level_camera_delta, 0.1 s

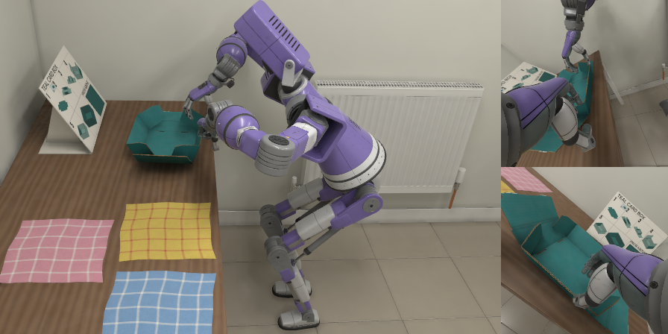R -141 934 1809, -1 100 0, -98 -1 -20, 47, tips 15 16 125, 21 77 125, 4 78 125, -13 78 122. L -83 923 1581, -3 100 9, 41 9 -91, 28, tips 16 -17 106, 16 -76 107, 6 -43 74, -10 -40 66. Base. Camera 1051, 3 54 84, 100 -6 0

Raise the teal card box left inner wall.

R498493530499484502501t500500500i500499500m500499500r500500500 L499500511498484498500t500499500i500501500m500500500r500500500 B500500500
